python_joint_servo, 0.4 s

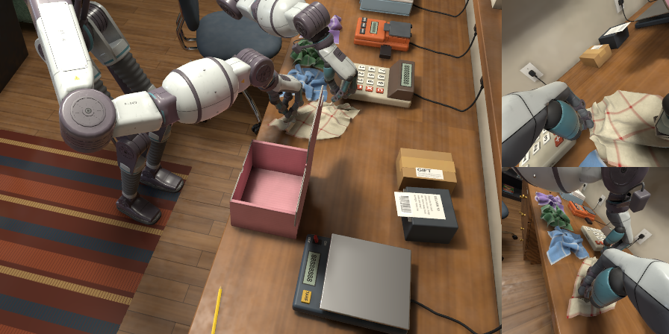R joints 76 41 -76 108 54 -50 11, 645 -14 796, 0 1 -100, 58 82 1, 0, tips 18 65 147, 31 60 152, 4 66 153. L joints 51 22 -32 99 16 -77 29, 773 120 800, 1 0 -100, -100 8 -1, 0, tips 21 -67 146, 33 -57 151, 6 -66 153. Torso joints 476. Base. Camera 1005 -1024 1743, -28 60 -75, 91 42 0
right.servo_j([1.324, 0.723, -1.319, 1.878, 0.939, -0.877, 0.192])
right.gripper.move(0.000)
right.move_thumb(0.018, 0.065, 0.147)
right.move_index(0.031, 0.060, 0.152)
right.move_middle(0.004, 0.066, 0.153)
left.servo_j([0.892, 0.391, -0.551, 1.730, 0.276, -1.349, 0.506])
left.gripper.move(0.000)
left.move_thumb(0.021, -0.067, 0.146)
left.move_index(0.033, -0.057, 0.151)
left.move_middle(0.006, -0.066, 0.153)
torso.move(0.476)
base.move(0.000, 0.000, 0.000)

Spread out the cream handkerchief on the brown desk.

right.servo_j([1.311, 0.733, -1.291, 1.917, 0.870, -0.922, 0.307])
right.gripper.move(0.048)
right.move_thumb(0.019, 0.022, 0.152)
right.move_index(0.033, 0.091, 0.156)
right.move_middle(0.004, 0.093, 0.155)
left.servo_j([0.903, 0.430, -0.554, 1.759, 0.381, -1.330, 0.400])
left.gripper.move(0.041)
left.move_thumb(0.020, -0.030, 0.153)
left.move_index(0.033, -0.092, 0.157)
left.move_middle(0.004, -0.092, 0.155)
